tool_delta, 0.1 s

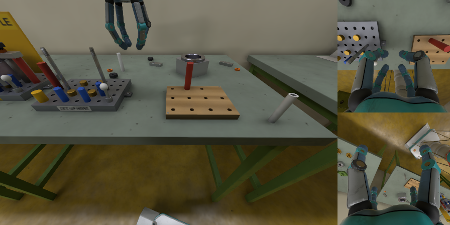R 491 -165 5, 1 100 -1, -95 1 31, 126, tips 0 -73 123, 72 0 123, 0 72 123, -72 0 123. L -91 56 335, 0 100 0, 72 0 69, 36, tips 0 24 123, 25 0 123, 0 -25 123, -25 0 123. Base. Camera 1030, 0 66 75, 100 0 0

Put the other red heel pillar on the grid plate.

R500500500 L465537509499500500499t500501500i500500500m500500500r500500500 B500500500
